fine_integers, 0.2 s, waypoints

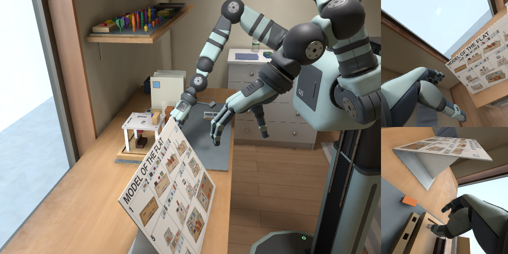R 537 -176 895, 27 -15 -95, 56 83 3, 22, tips 13 15 104, 13 63 105, 5 37 62, -8 34 55. L 434 357 1160, 0 0 -100, -100 0 0, 81, tips 13 10 103, 18 -89 104, 3 -89 105, -11 -90 102. Base. Camera 582 888 1458, -8 -89 -46, -99 10 -1
53738,-17604,89528,8402,27004,-938,2208,1272,1534,10447,1298,6342,10540,546,3663,6203,-837,3368,5547,43377,35712,116013,22203,-22208,-22,8060,1262,1028,10332,1774,-8899,10427,335,-8948,10526,-1055,-9014,10208,0,0,0

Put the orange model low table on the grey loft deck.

51892,-14039,83136,1969,27194,-284,2183,1290,1538,10449,1301,6348,10538,547,3677,6190,-835,3374,5495,43372,35710,116012,22206,-22210,-8,8060,1261,1028,10332,1774,-8899,10427,335,-8948,10526,-1055,-9013,10208,-3,11,1
